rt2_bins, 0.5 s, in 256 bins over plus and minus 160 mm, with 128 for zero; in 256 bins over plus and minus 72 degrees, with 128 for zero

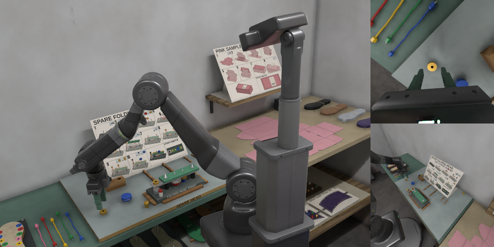R 383 450 873, 0 -1 -100, 89 -46 0, 44. Base. Camera -876 551 1699, 86 -33 -39, -38 -92 -7

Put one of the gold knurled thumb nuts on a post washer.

0 128 129 124 128 128 129 152 128 128 128
